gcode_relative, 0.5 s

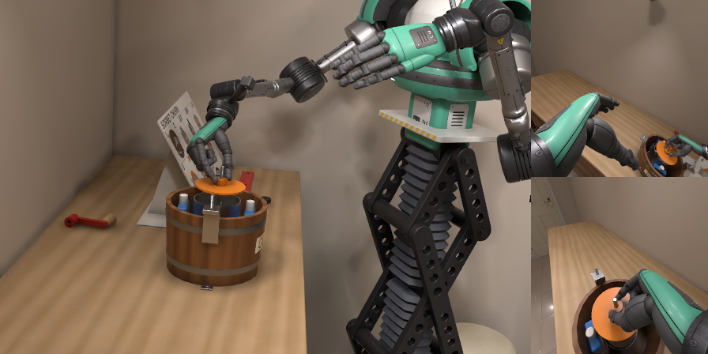R 571 104 206, -19 57 -80, 95 30 -2, 11, tips 16 27 124, 16 60 125, 6 45 62, -10 43 56, -22 42 51. L 439 411 487, 36 -68 -63, -91 -42 -6, 96, tips 15 12 123, 21 -106 124, 4 -106 125, -13 -107 122, -28 -104 102. Base. Camera 1021 1459 645, -36 -89 -29, -93 35 8

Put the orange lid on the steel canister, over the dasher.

T1 G91 G1 X2.9 Y-1.7 Z-15.5 A0.5 B0.8 C0.1 S0.0
